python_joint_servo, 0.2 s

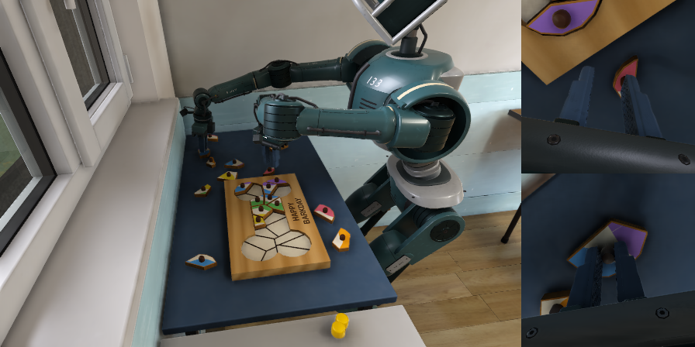R joints 82 22 -97 38 -89 73 -152, 651 -273 27, 11 -2 -99, -20 -98 -1, 14. L joints 95 1 -105 91 97 -73 -42, 384 -77 72, -3 -2 -100, 77 -63 -1, 28. Torso joints 310. Base. Camera 396 887 656, 2 -84 -55, -100 0 -4
right.servo_j([1.437, 0.393, -1.695, 0.662, -1.554, 1.269, -2.655])
right.gripper.move(0.014)
left.servo_j([1.657, 0.023, -1.841, 1.581, 1.691, -1.281, -0.733])
left.gripper.move(0.028)
torso.move(0.310)
base.move(0.000, 0.000, 0.000)

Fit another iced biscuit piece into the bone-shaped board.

right.servo_j([1.435, 0.390, -1.695, 0.657, -1.553, 1.268, -2.659])
right.gripper.move(0.011)
left.servo_j([1.599, -0.109, -1.863, 1.423, 1.653, -1.280, -0.787])
